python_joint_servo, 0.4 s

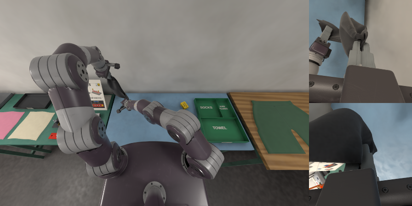R joints -45 53 54 28 -137 0 -141, 514 266 111, 50 50 -71, -41 -59 -70, 8. L joints 14 18 14 86 1 40 67, 552 307 393, 38 8 -92, 92 -17 36, 4. Torso joints 782. Base. Head 0 56. Camera 15 2 867, 56 0 -83, 0 -100 0
right.servo_j([-0.788, 0.932, 0.946, 0.484, -2.383, 0.003, -2.455])
right.gripper.move(0.008)
left.servo_j([0.237, 0.308, 0.236, 1.505, 0.010, 0.693, 1.176])
left.gripper.move(0.004)
torso.move(0.782)
base.move(0.000, 0.000, 0.000)
head.move(0.001, 0.971)

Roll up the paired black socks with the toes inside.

right.servo_j([-0.791, 0.933, 0.941, 0.491, -1.955, 0.008, -2.025])
right.gripper.move(0.000)
left.servo_j([0.246, 0.377, 0.242, 1.459, 0.004, 0.696, 0.886])
left.gripper.move(0.000)
head.move(0.002, 0.972)
